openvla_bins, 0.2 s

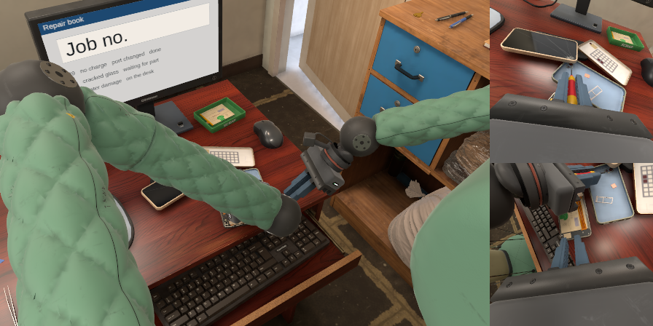R 109 74 1025, -67 63 38, -27 -69 67, 13. L -53 66 1052, -60 -19 78, 76 -44 48, 13. Base. Camera 824, 4 -70 -71

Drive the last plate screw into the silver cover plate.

128 128 128 128 128 128 30 128 128 128 128 128 128 0 128 128 128
